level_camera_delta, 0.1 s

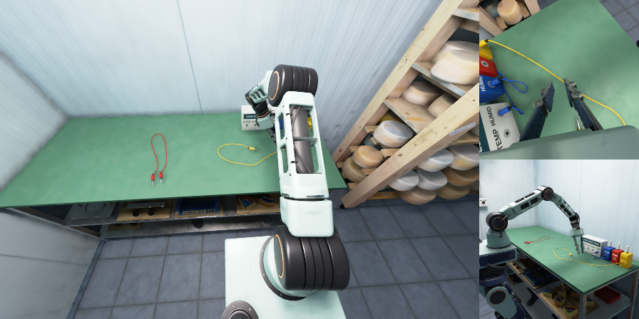R 204 629 632, 49 87 -9, -19 0 -98, 27. Base. Head -4 52. Camera 716, 0 79 62, 100 0 0

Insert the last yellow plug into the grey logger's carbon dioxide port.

R500500500 B504533500
